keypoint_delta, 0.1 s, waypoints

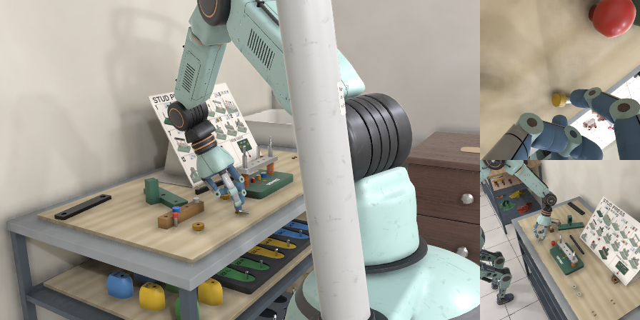R -25 403 1131, 42 91 -7, 89 -42 -16, 31, tips 0 29 102, 18 11 146, -18 10 147. Base. Camera 441, -1 25 97, 100 3 0

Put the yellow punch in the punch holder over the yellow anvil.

R483512502534490495533471494t500500499i500500500m500500500 B500500500
